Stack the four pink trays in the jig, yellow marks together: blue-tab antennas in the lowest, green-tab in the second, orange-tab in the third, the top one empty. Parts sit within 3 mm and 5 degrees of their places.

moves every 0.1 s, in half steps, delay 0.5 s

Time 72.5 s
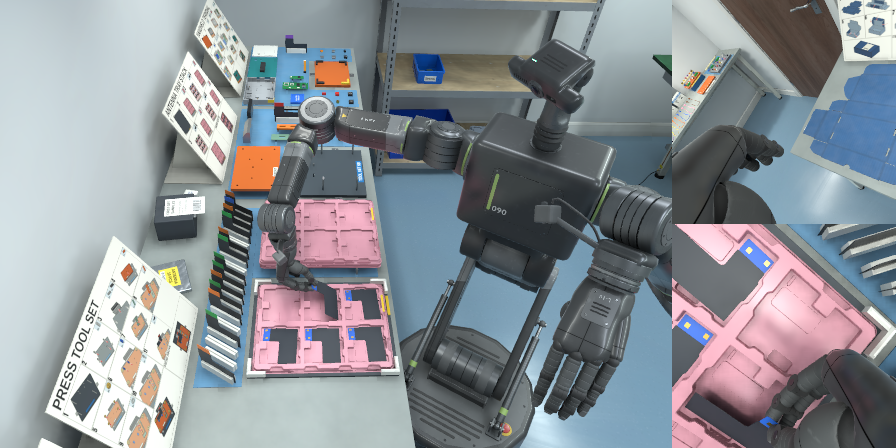C542 R495759477577564501436577493000t515541624i524553625m507552625r490543556l478542551e498683550 L579653349500600500554500584096t515512623i521394624m504394625r487393622l472396602e648657390

R499516498499474517500t500494500i500506500m500507500r500499501l500499501
R498516497497470525500r500499502
R495510499493470527500i500503500m499504500r500498506l501498505
R472496500491474528500r500499504l501499504
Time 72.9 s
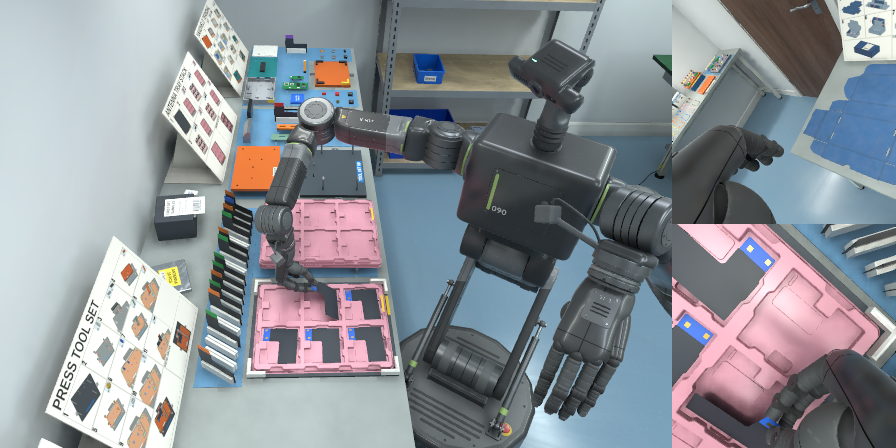C542 R495760477579561502439579493000t515540625i524554625m507554626r490543556l478542551e497683548 L580653349500600500554500584096t515512623i521394624m504394625r487393622l472396602e648657390

R452482501491482528500r500497505l501499506
R461470500492490521500r500498503l500499504
R484462500494492513500r500499503l500499504
R494444506495488510500r500500502l500500502
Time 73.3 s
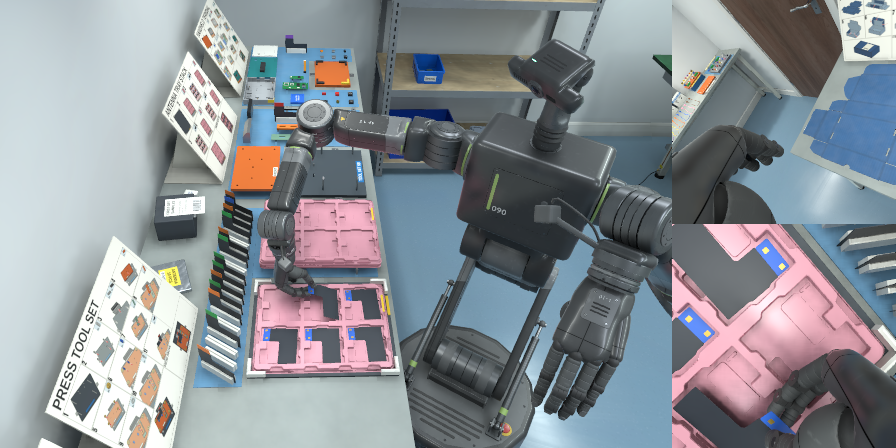C542 R494764477571569513433572482009t515535625i524559625m507559625r490542557l478541551e497683546 L579653349500600500554500584096t515512623i521394624m504394625r487393622l472396602e648657390

R490430515491484512500
R476436538489482513500r500501502
R461452563489482516500
R449470582489482516500
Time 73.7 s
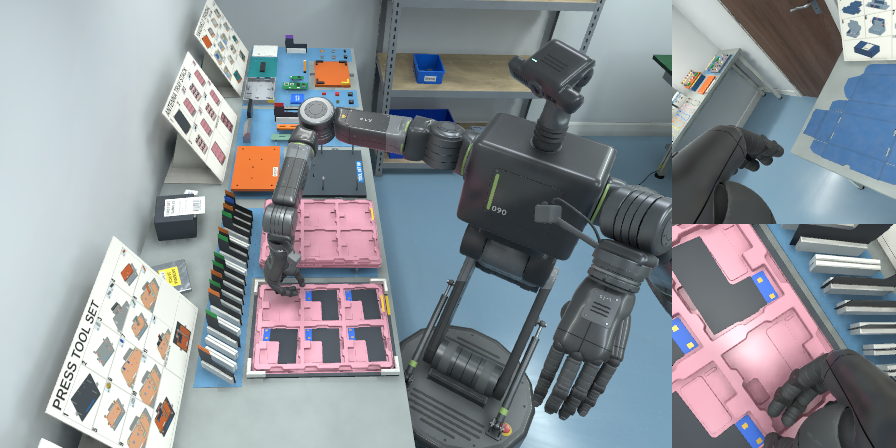C542 R485762477555582517425557468012t515534625i524560625m506561625r490539563l479540557e498683549 L579653349500600500554500584096t515512623i521394624m504394625r487393622l472396602e648657390

R440482594489480516500e549522573
R439486600489480516500e551528570
R438486603489480516500e551532562
R439486600489480516500
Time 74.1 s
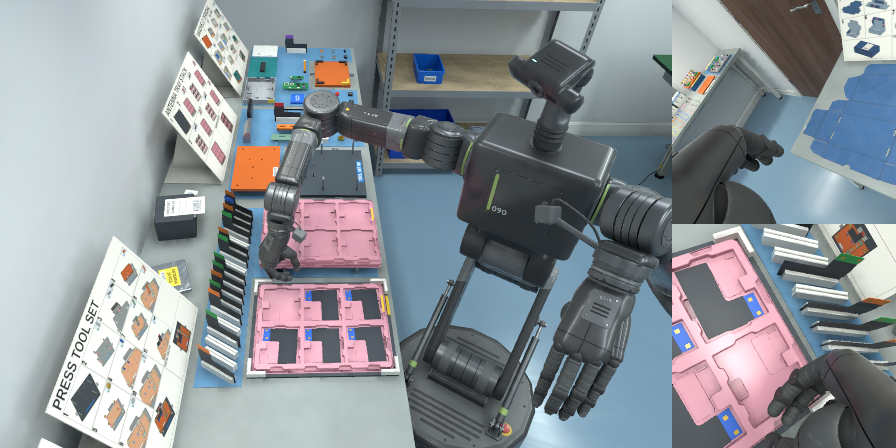C542 R481750481545588518424548456012t515534625i524560625m506561625r490539565l478539559e501682558 L580653349500600500554500584096t515512623i521394624m504394625r487393622l472396602e648657390

R440488601490480515500
R438488603490480515500
R439488600489480516500e527524521
R436488604487480517500
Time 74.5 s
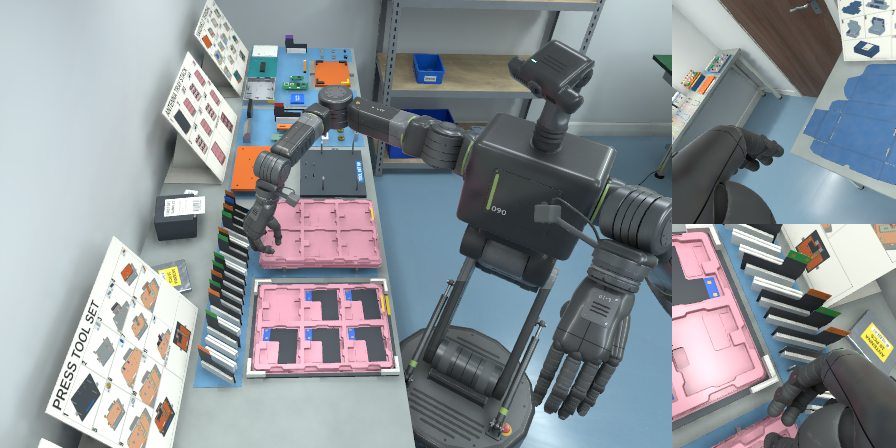C542 R468745500532594515426534442012t515534625i524560625m506561625r490540566l478539560e511687575 L579653349500600500554500584096t515512623i521394624m504394625r487393622l472396602e648657390

R439490600489480516500
R441492596491480517500
R446498588491482517500
R458518567493486511500
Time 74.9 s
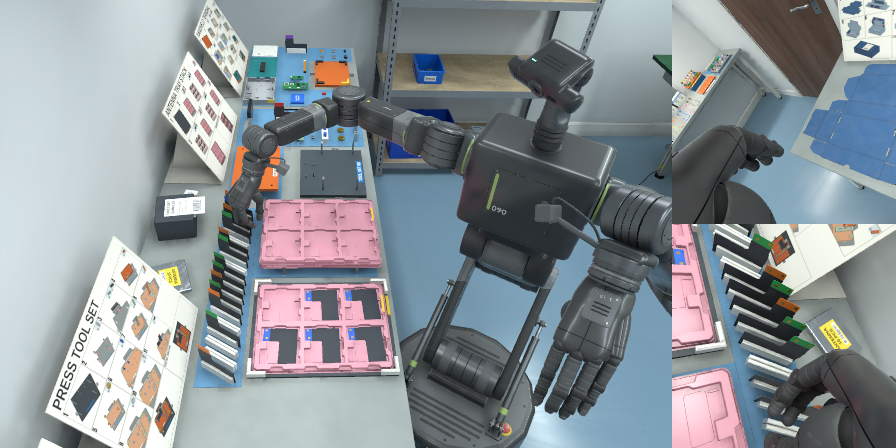C542 R454743522519598511433521429012t515534625i524560625m506561625r490540566l478539560e520691584 L580653349500600500554500584096t515512623i521394624m504394625r487393622l472396602e648657390

R474536541495492508500
R489546521500496504500
R499546505
R502532499501500502500
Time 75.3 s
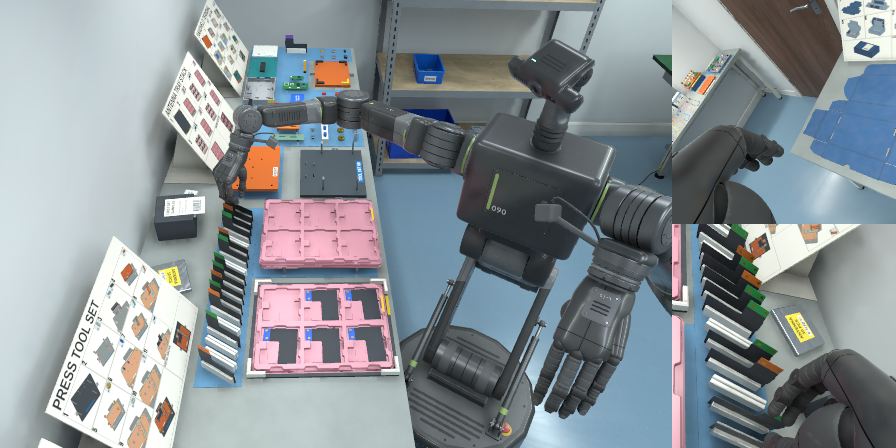C542 R440741544506600504442507419012t515534625i524560625m506561625r490540566l478539560e522695585 L580653349500600500554500584096t515512623i521394624m504394625r487393622l472396602e648657390

R502516499
R503506501
hold
hold
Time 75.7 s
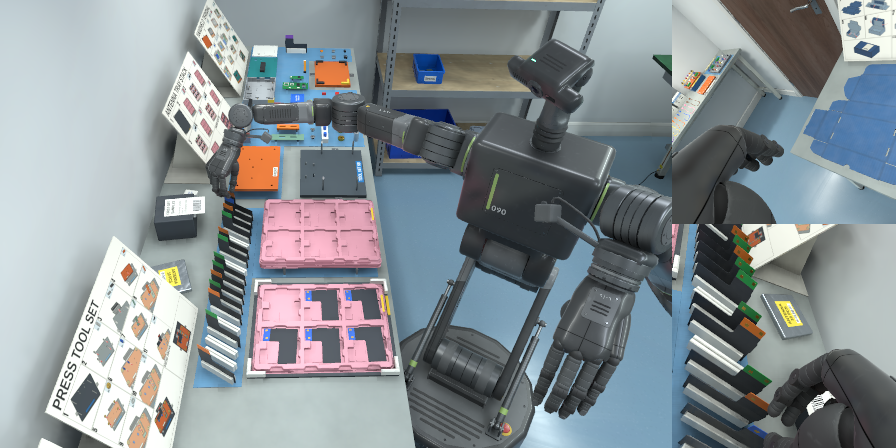C542 R433749554501600500448500415012t515534625i524560625m506561625r490540566l478539560e519696582 L580653349500600500554500584096t515512623i521394624m504394625r487393622l472396602e648657390

hold
Rt500503500i500498500m500497500
Rt500506500i500495500m500495500
Rm500495500
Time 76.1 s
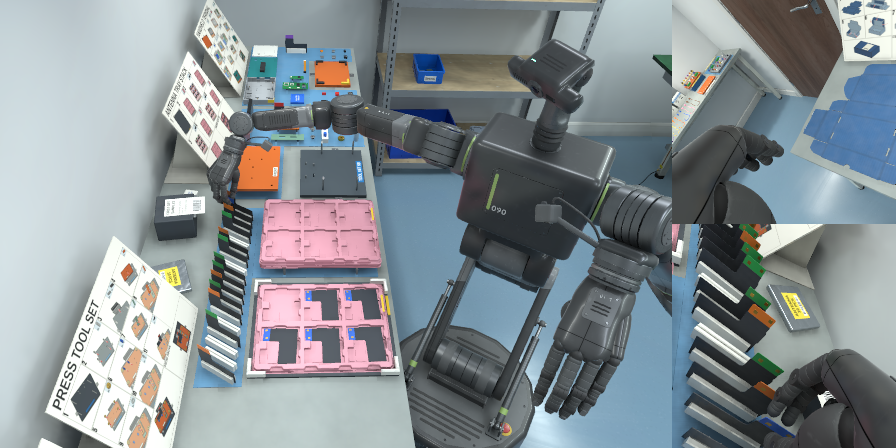C542 R432754554500600500448500414012t515534625i524560625m506561625r490540566l478539560e519697582 L580653349500600500554500584096t515512623i521394624m504394625r487393622l472396602e648657390

Rt500505500i500495500m500494500
Rt500505500i500495500m500494500
Ri500495500
Rt500505498i499499499m500498498
Rt501510496i499498498m500497497r500500497l501500498
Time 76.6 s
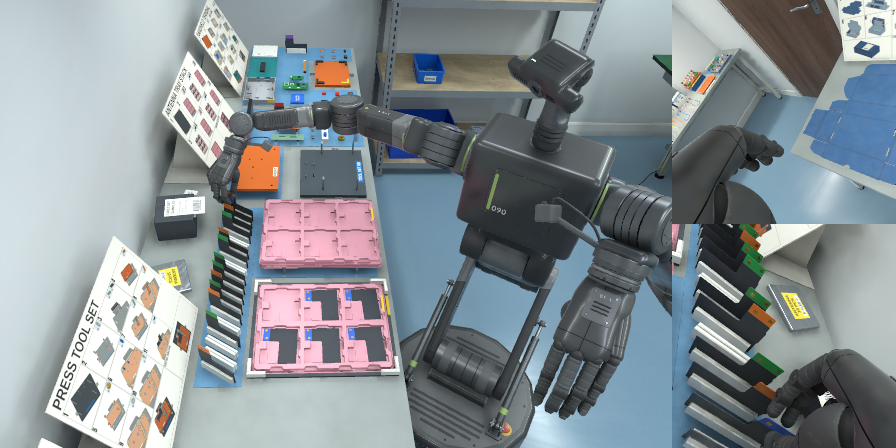C542 R432754554500600500448500415007t515536625i524559625m506558626r490540566l478539560e519697582 L580653349500600500554500584096t515512623i521394624m504394625r487393622l472396602e648657390

R502496499t502515494i498496497m499495496
R502486499t501513495r500500497l501500497
R503474498i499494498m499493497r500500497
R508452498r500500497l501500498e503498505
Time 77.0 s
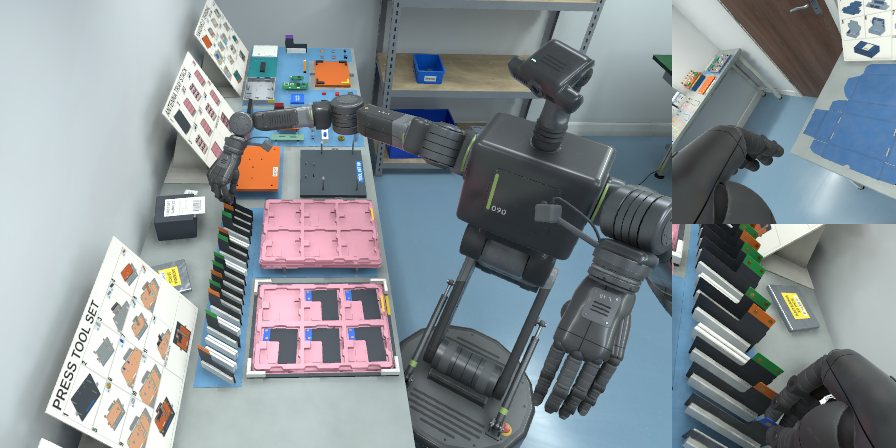C542 R432754554500600500448500415000t515540625i524553626m506553626r490540566l478539560e519697582 L580653349500600500554500584096t515512623i521394624m504394625r487393622l472396602e648657390

R512434493r500500497l500500498e507500508
R525428480501502497500e515496514
R541436464502506496500m500494497r500500497l500500498
R552460439507514489500
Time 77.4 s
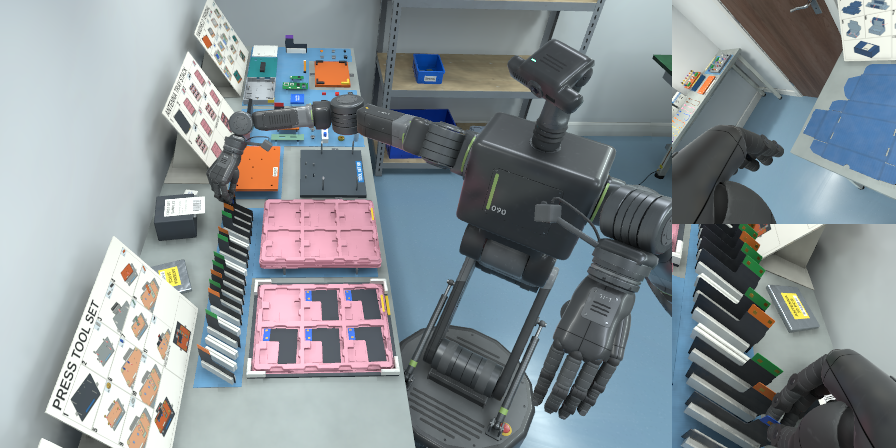C542 R432753554500600500448500415000t515542624i523554625m506554625r490540563l479540557e519697582 L580653349500600500554500584096t515512623i521394624m504394625r487393622l472396602e648657390

R556484415509524480500r500501498l500501498
R550502397512532474500
R544512387516540469500
R542518384518544468500r499501499l500501498e450474455
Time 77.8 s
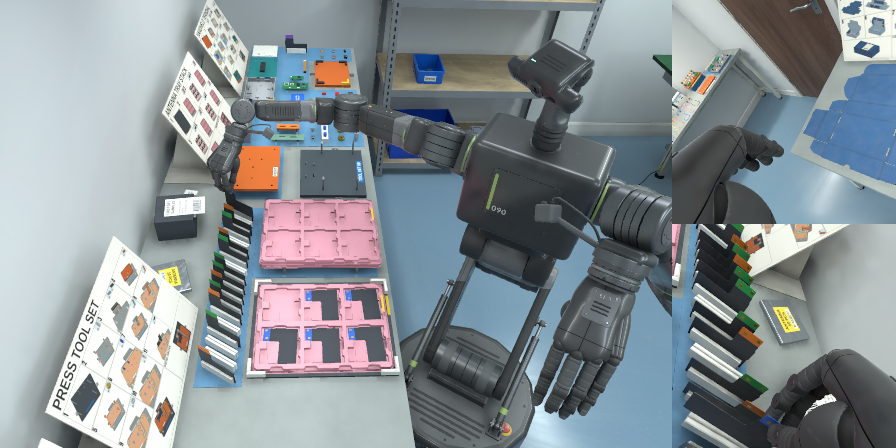C542 R435741552500600500448500415000t515542624i524553625m506553625r490540560l479540555e521696584 L580653349500600500554500584096t515512623i521394624m504394625r487393622l472396602e648657390

R542518384518544468500
R542516384516544469500
R543516388516544469500r500501499
R544516387517544466500
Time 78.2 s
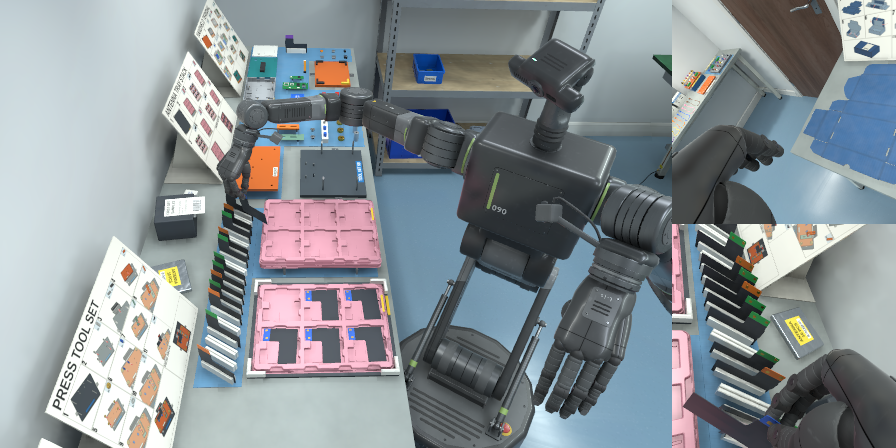C542 R446737536513599506435513425000t515542624i524553625m507553625r490541558l479540553e523693586 L580653349500600500554500584096t515512623i521394624m504394625r487393622l472396602e648657390

R543516388517544466500
R541520396516540472500
R538526407515536475500
R529534431510526482500e476490428
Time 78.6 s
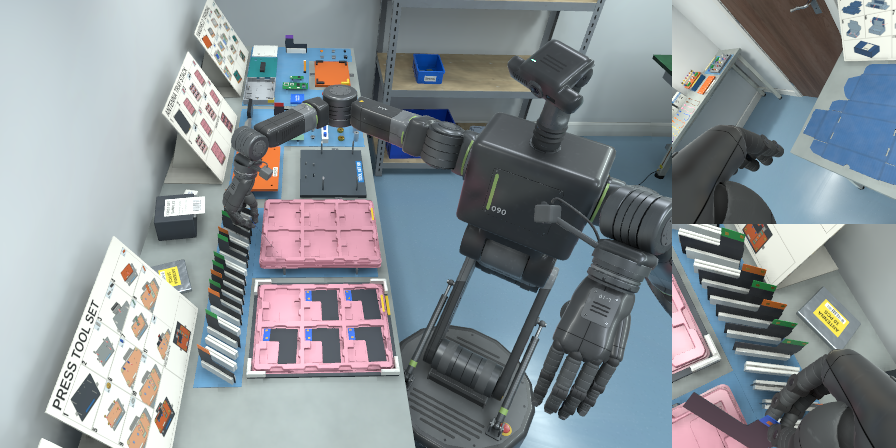C542 R456741511539592511422539452000t515542624i524553625m507553625r490541557l478541551e511686575 L579653349500600500554500584096t515512623i521394624m504394625r487393622l472396602e648657390

R522540454505516490500e486498445
R512532477
R507522491
R503510498
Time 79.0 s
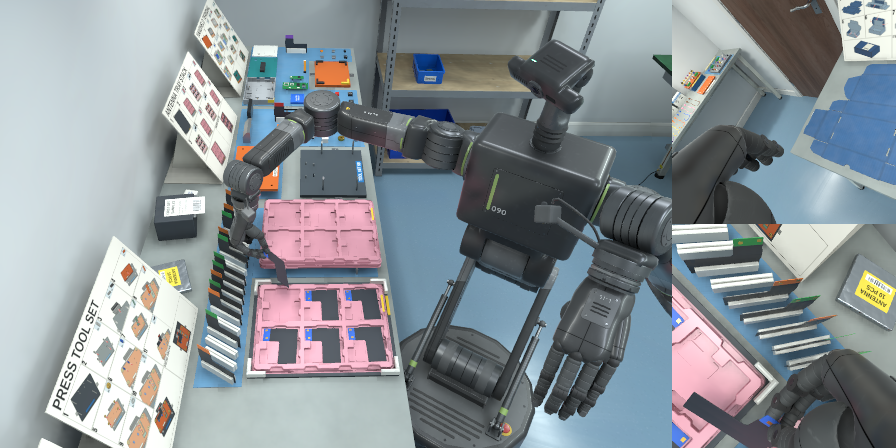C542 R466745487562578506423562483000t515542624i524553625m507553625r490542556l478541551e499682554 L579653349500600500554500584096t515512623i521394624m504394625r487393622l472396602e648657390

hold
hold
hold
R504500502501498497500
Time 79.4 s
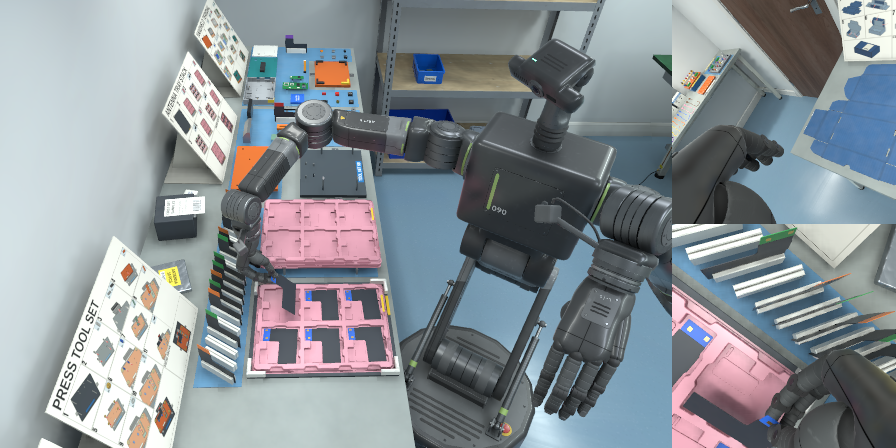C542 R470753476569572501428569497000t515542624i524553625m507553625r490542556l478541551e496681542 L579653349500600500554500584096t515512623i521394624m504394625r487393622l472396602e648656390

R504506502501496495500
R504510502502496496500
R503512501
R503512501
R503508501
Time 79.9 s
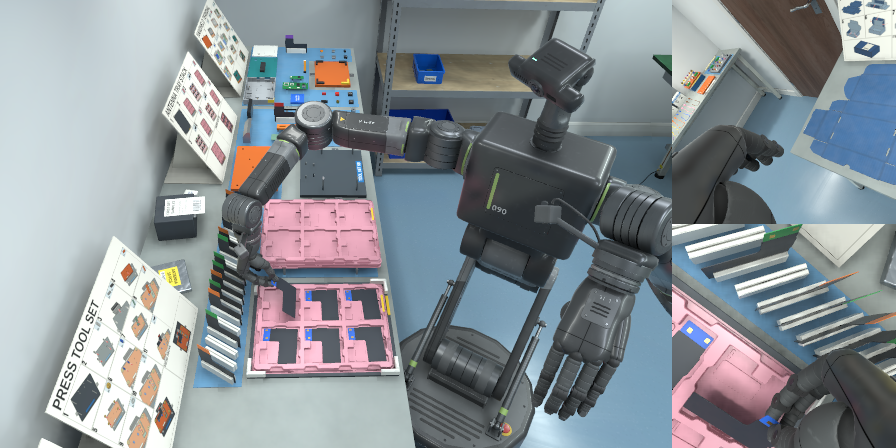C542 R470754476569572501428569496000t515542624i524553625m507553625r490542556l478541551e496682542 L580653349500600500554500584096t515512623i521394624m504394625r487393622l472396602e648657390

R503502501
hold
hold
R501500502501500497500t501506498i499497499m499497498
